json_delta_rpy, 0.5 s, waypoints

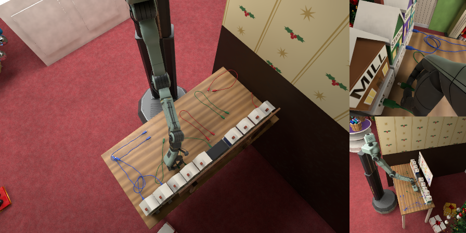R 727 142 26, 22 40 -89, 53 -82 -24, 1, tips 22 41 128, 24 68 131, 8 54 76, -13 52 67. Base. Camera 978 176 1485, -38 -3 -92, 1 100 -4

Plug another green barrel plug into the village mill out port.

{"arm": {"position": {"x": 13.2, "y": 10.9, "z": -0.1}, "rotation": {"roll": -1.3, "pitch": 2.1, "yaw": 4.6}, "thumb": {"thumb_x": 3.6, "thumb_y": 16.8, "thumb_z": -8.6}, "index": {"index_x": 4.0, "index_y": -16.3, "index_z": -10.3}, "middle": {"middle_x": 0.0, "middle_y": -0.8, "middle_z": 0.5}, "ring": {"ring_x": 0.0, "ring_y": 0.0, "ring_z": -0.1}}, "base": {"forward": -0.1, "left": 0.0, "turn_left": 0.0}}
